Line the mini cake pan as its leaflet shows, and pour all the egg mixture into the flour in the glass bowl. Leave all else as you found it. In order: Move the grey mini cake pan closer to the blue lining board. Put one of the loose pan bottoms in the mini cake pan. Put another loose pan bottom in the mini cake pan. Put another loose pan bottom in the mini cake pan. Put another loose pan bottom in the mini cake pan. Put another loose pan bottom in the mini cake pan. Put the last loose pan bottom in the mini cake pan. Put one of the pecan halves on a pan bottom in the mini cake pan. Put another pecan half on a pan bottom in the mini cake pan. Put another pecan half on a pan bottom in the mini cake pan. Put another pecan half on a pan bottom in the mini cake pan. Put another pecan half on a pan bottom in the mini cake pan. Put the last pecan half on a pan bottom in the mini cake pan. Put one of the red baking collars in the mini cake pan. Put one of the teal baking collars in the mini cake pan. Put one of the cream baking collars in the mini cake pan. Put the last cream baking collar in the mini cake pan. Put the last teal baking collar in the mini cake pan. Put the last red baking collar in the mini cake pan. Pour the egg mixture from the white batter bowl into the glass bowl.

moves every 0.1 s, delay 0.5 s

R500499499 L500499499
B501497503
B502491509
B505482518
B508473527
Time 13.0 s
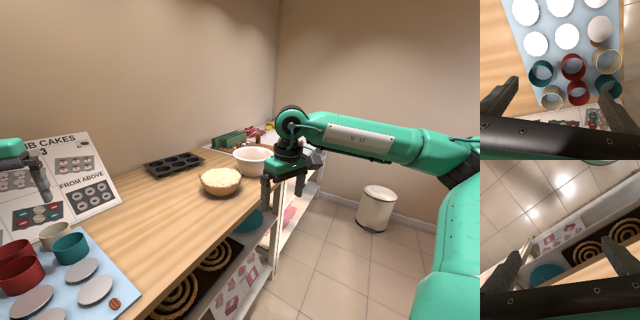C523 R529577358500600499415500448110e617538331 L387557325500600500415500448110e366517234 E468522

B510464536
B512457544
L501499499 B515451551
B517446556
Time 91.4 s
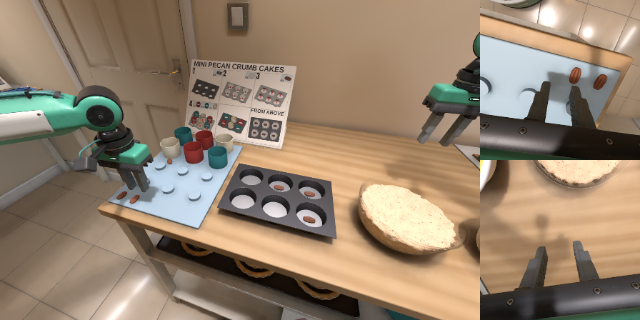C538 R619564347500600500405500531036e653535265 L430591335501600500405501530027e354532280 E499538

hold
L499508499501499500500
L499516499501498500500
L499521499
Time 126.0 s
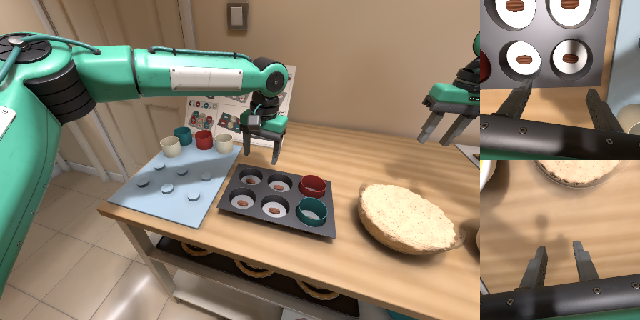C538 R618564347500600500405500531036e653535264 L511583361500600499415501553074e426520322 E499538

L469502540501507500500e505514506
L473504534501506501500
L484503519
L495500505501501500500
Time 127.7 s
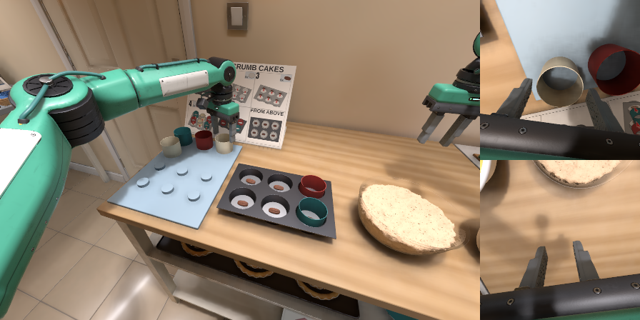C538 R618564347500600500405500531036e653535264 L486590396500600500427500568074e422534326 E499538

hold
hold
hold
hold
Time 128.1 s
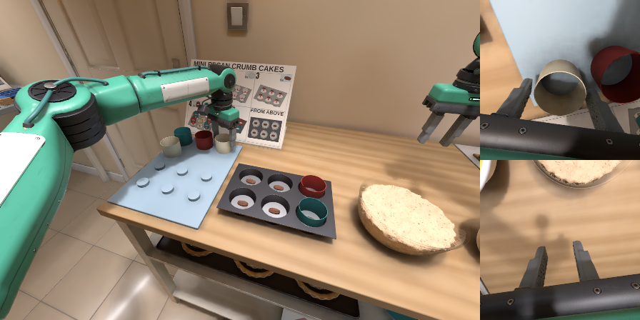C538 R618564347500600500405500531036e653535264 L486593396500600500427500568074e422535326 E499538

hold
L505486492500498500500e504492498
L512474484500496500500e506483496
L520475474500494500500e505483495
L526485467500492500500e505487496
L530492464500491500500e506489497
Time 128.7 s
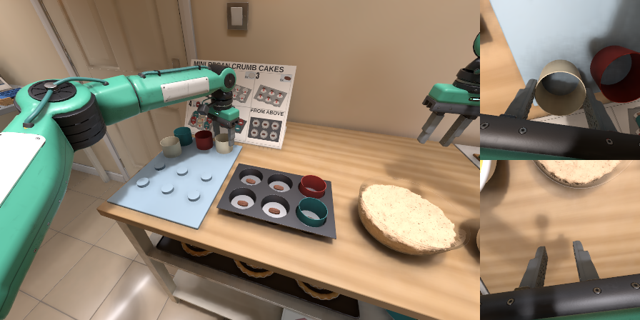C538 R618564347500600500405500531036e653535264 L486593396500600500427500568062e422535326 E499538

L531496463500491500500e508490497
L530498463500491500500e510492498
L530499463500491500500e512493498
L531499463500491499500e515492498
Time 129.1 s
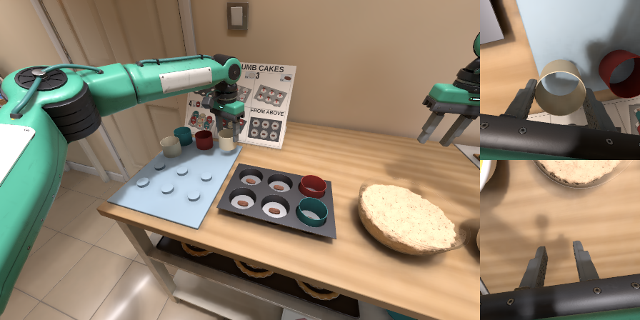C538 R618564347500600500405500531036e653535264 L493584388500600500422500563062e423527324 E499538

L531499463499491499500e517492498
L530499463499491500500e519492498
L530500463500491500500e520493498
L528502466500492500500e520494497
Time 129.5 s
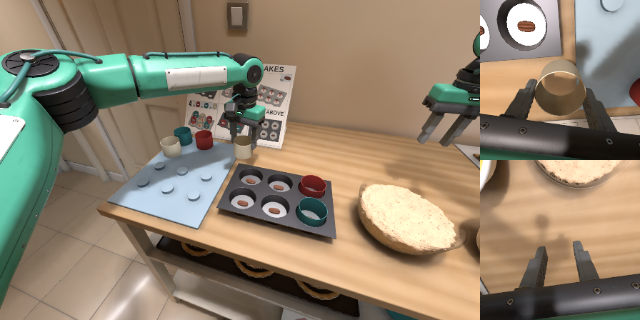C538 R618564347500600500405500531036e653535264 L508583370500600501413499550062e427523323 E499538

L523504471500493499500
L513503482
hold
hold
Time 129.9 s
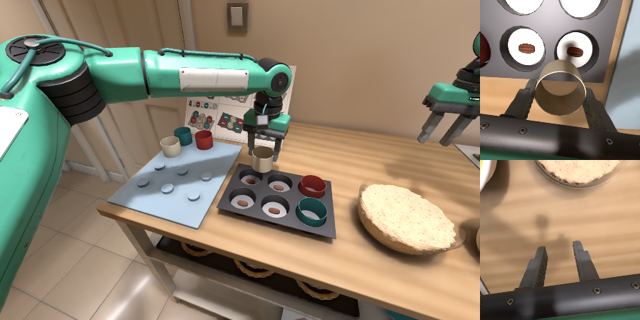C538 R618564347500600500405500531036e653535264 L520583356500600500408500538062e435518321 E499538

hold
L500506499
L500514499
L499518499
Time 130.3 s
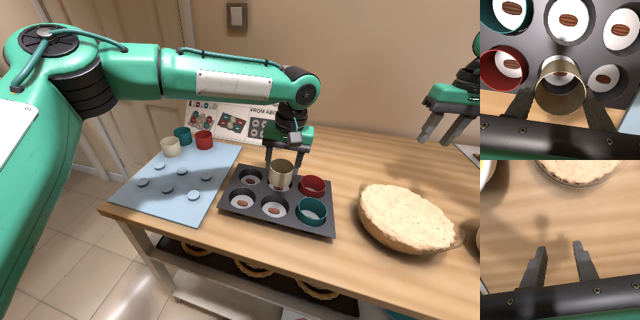C538 R618564347500600500405500531036e652535265 L529585346500600500405500531062e439517321 E499538

L499517499
L499512499
L499506498500499500508
hold
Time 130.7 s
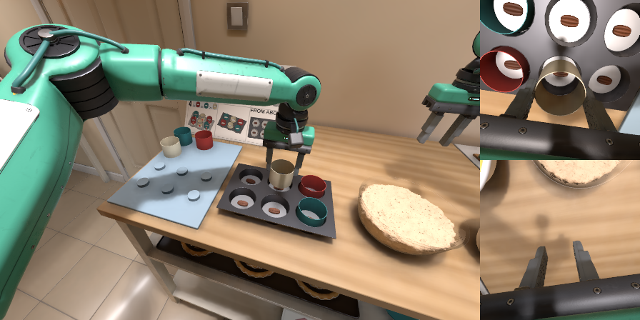C538 R618564347500600500405500531036e653535265 L529587346500600500405500531062e439518321 E499538

L499500499500500500500
hold
hold
hold
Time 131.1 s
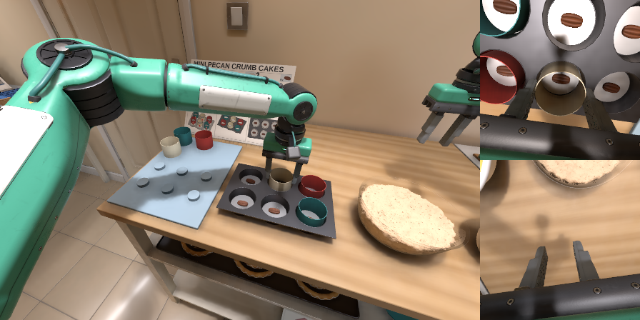C538 R618564347500600500405500531036e653535264 L529593346500600500405500531062e439521322 E499538

L498480499e501490496
L495465501e498484493
L480470508e485489495
L463485516500500500504e472497498
L454493522
L453497522
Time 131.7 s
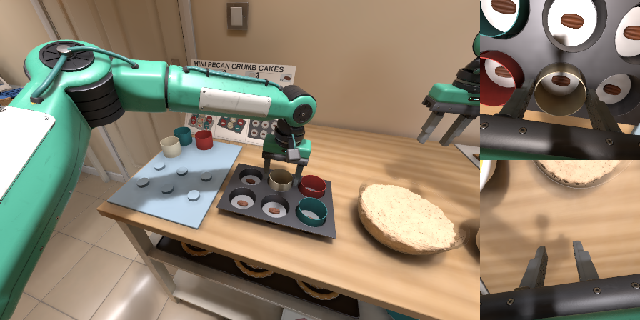C538 R618564347500600500405500531036e653535264 L529593345500600500405500530070e439519322 E499538

L453499521
L453499521e468505496
L453500522e470504495
L453499522e472506495
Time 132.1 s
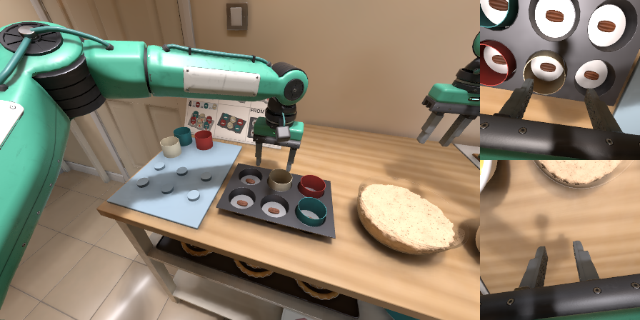C538 R618564347500600500405500531036e652535265 L518583351500600500405500530074e427516320 E499538

L453499521e473508495
L453499521e475508495
L453499522e477508495
L453500522e479508495
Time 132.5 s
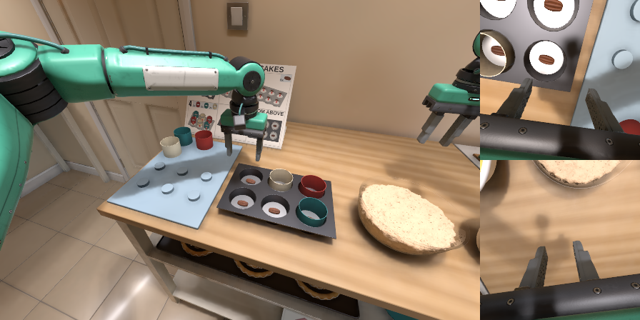C538 R618564347500600500405500531036e653535264 L498582361500600500405500530074e412519318 E499538

L453500522e481508495
L453499521e483508495
L453499521500500500500e485509496
L454499521e488508497
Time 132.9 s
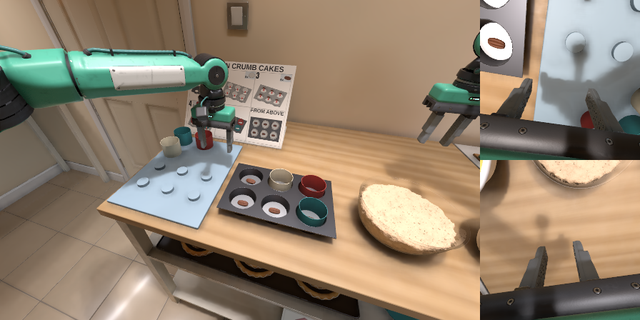C538 R618564347500600500405500531036e653535264 L477582371500600500405500530074e400522315 E499538

L457502520e490509498
L463504517e493509500
L478503509
L492500502
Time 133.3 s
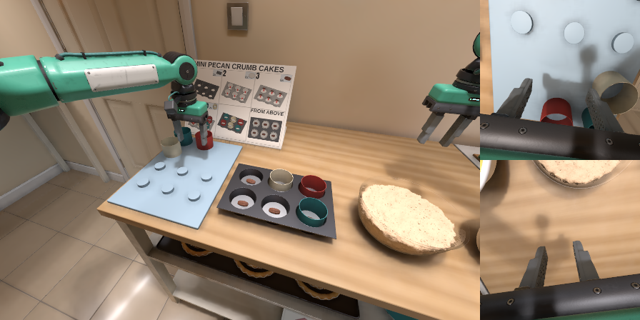C538 R619564347500600500405500531036e653535264 L457582381500600500405500530074e391525313 E499538

L499499499
L500499499
hold
hold
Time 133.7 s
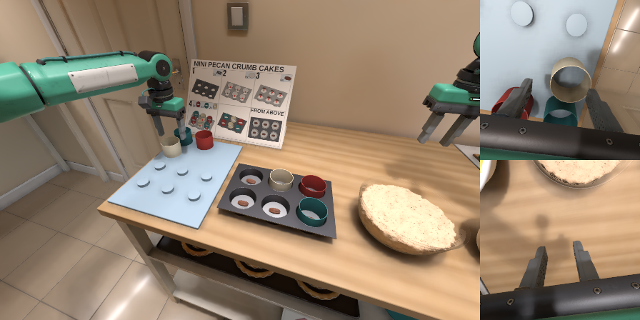C538 R619564347500600500405500531036e653535264 L440584390501600500405501530074e387528311 E499538

L499507499
L499515499
L498518499
L499516499
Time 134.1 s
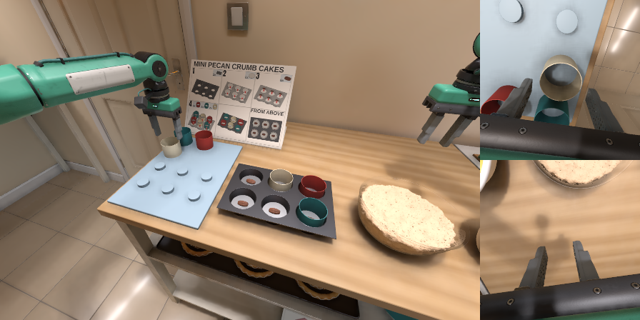C538 R619564347500600500405500531036e653535264 L439584390500600500405500530074e387528312 E499538

L499510499
L499505499
L499502499
hold
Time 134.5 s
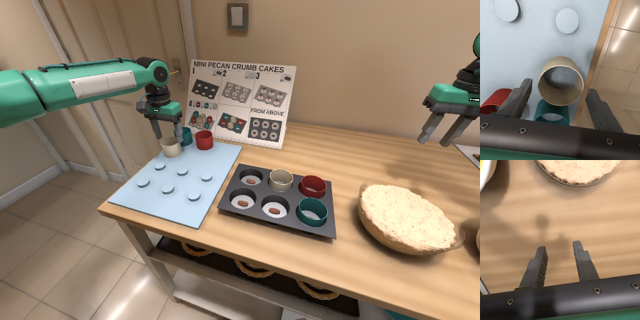C538 R619564347500600500405500531036e653535264 L439590390500600500405500530074e387531312 E499538

L499500499500500500486
hold
hold
hold
